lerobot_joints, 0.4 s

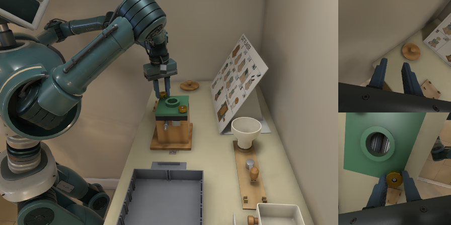R joints 128 19 -130 100 -55 62 157, 449 -84 166, 1 2 -100, -99 15 0, 29. L joints 93 58 -83 110 -123 71 58, 576 264 236, 72 2 -70, 3 -100 0, 29. Torso joints 412. Base. Camera 33 -861 618, 42 74 -52, 85 -53 -8
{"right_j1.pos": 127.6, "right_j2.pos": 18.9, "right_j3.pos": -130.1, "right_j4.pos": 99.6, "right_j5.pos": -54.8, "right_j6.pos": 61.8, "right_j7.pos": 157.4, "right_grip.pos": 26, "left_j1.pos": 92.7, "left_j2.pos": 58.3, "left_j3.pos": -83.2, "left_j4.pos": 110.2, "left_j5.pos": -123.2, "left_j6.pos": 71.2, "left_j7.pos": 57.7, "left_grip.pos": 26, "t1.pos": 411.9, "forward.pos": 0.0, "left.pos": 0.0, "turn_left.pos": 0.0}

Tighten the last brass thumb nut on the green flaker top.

{"right_j1.pos": 127.3, "right_j2.pos": 18.9, "right_j3.pos": -129.9, "right_j4.pos": 99.5, "right_j5.pos": -54.8, "right_j6.pos": 62.3, "right_j7.pos": 156.4, "right_grip.pos": 35, "left_j1.pos": 92.7, "left_j2.pos": 58.3, "left_j3.pos": -83.2, "left_j4.pos": 110.2, "left_j5.pos": -123.2, "left_j6.pos": 71.2, "left_j7.pos": 57.7, "left_grip.pos": 26, "t1.pos": 411.8, "forward.pos": 0.0, "left.pos": 0.0, "turn_left.pos": 0.0}
